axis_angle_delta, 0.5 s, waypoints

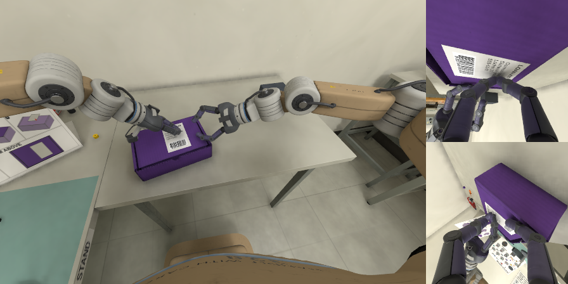R 476 -16 903, 29 81 -51, -70 -19 -69, 31, tips 0 -25 146, 0 23 147. L 493 58 890, 34 -52 -79, 84 55 0, 0, tips 0 5 145, 0 -5 147. Base. Head -9 50. Camera 106 -11 1273, 63 -10 -77, -15 -99 0

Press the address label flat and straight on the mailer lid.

right position: -0.1 -0.1 -0.7; rotation: 0.26 -0.96 0.06 0.5; gripper: 4.4; index: 0.0 1.3 0.1
left position: -5.7 -1.6 -0.6; rotation: 0.57 0.80 -0.19 0.4; thumb: 0.0 -1.4 -0.7; index: 0.0 2.3 -1.2
base: 0.0 0.0 0.0
head: 0.1 -0.1
